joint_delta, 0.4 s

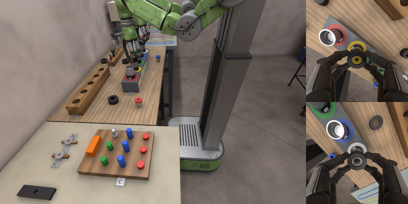R joints -3 -35 65 86 113 157 149, 389 -182 996, 0 0 -100, 84 -55 0, 37, tips 19 -26 146, 18 27 147, -18 25 146, -18 -24 146. L joints -20 -32 68 78 64 -152 -152, 393 82 996, 0 0 -100, 57 -82 0, 35, tips 19 25 146, 18 -26 146, -18 -25 147, -18 25 147. Torso joints 826. Base. Camera 191 821 1304, 12 -76 -64, -99 -10 -7

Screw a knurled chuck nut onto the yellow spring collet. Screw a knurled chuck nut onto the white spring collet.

R490419570524462543410506t500497500i500504500m500504500r500496500 L493471620423529465606510t500505500i500495500m500495500r500506500 T502 B500500500
